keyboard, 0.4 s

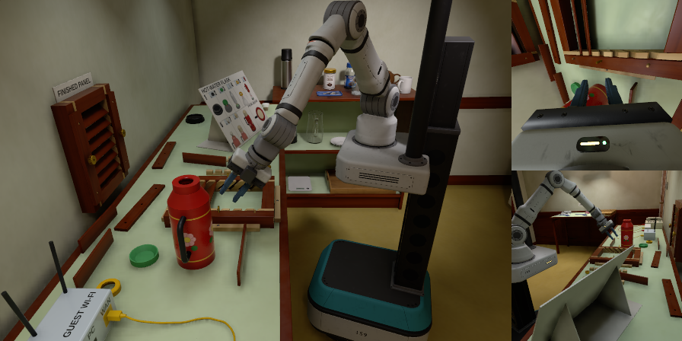R -86 483 836, -60 80 4, 80 60 -4, 32. Base. Camera 1401, -1 44 90, 100 3 0

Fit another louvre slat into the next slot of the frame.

> d35 r5 s83 k1 l15
